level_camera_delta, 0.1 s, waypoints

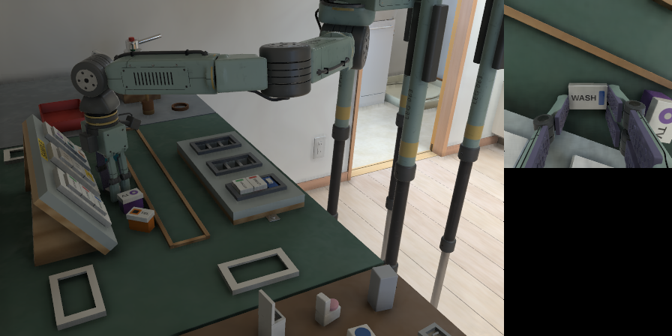R -299 519 897, 0 100 0, 75 0 -66, 44. Base. Camera 540, 0 47 88, 100 0 0

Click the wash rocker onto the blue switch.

R550460520500564500487 B500500500
